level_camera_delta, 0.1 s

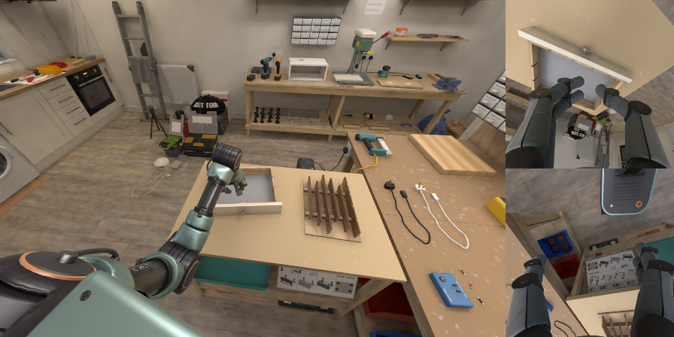R 316 664 -20, 7 100 -2, -92 7 39, 126, tips 0 -75 146, 12 74 147, -12 74 147. L -78 584 509, -2 96 29, -92 10 -37, 17, tips 0 17 145, 12 -16 146, -12 -16 146. Base. Head 24 43. Camera 838, 0 68 73, 100 0 0

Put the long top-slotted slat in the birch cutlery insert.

R500500500 L501498501502512504501t500500500i500500500m500500500
